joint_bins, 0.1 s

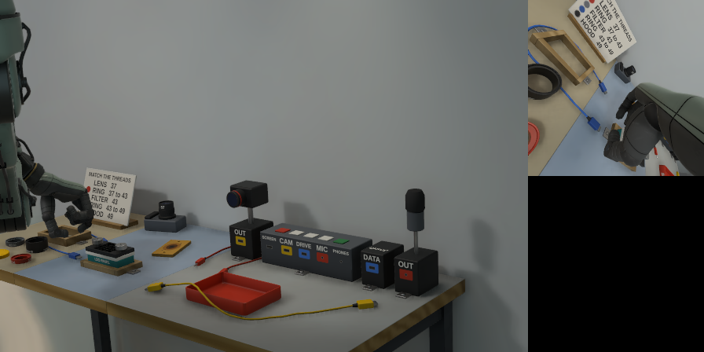R joints -77 44 59 -42 -96 46, 361 617 60, 12 -32 -94, 95 30 1, 14, tips 22 32 129, 23 80 131, 8 52 90, -13 49 80. Torso joints 636. Base. Camera -159 -1366 649, 45 86 -23, 88 -47 -6

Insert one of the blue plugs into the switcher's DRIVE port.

127 136 108 126 134 135 31 128 128 128 128 128 128 128 128 128 128 128 128 128 128 128 128
